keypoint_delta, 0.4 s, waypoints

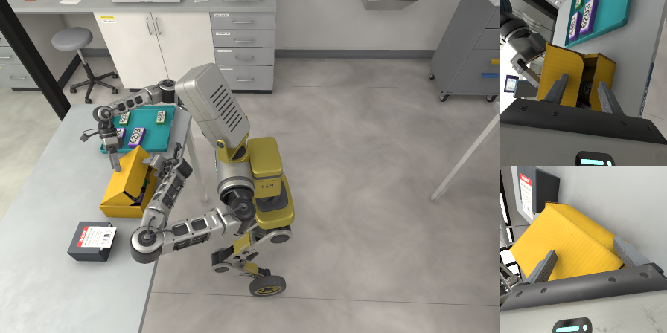R -551 947 759, 12 77 -63, -51 59 62, 106. L -401 934 751, -71 51 49, 57 82 -3, 57. Base. Camera 1049, -2 78 62, 100 2 0

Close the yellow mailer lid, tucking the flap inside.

R500516500500501502507497497 L496515501506502499506513499
